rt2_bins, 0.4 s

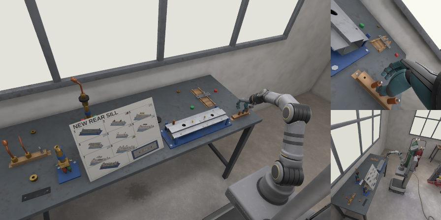R 541 -229 69, 0 0 -100, 100 0 0, 26, tips 12 20 105, 20 59 105, 5 59 105. Base. Camera -88 748 960, 63 -39 -67, -48 -88 7

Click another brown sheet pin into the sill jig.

0 128 128 118 128 128 128 170 128 128 128 128 128 128 128 128 128 128 128 128
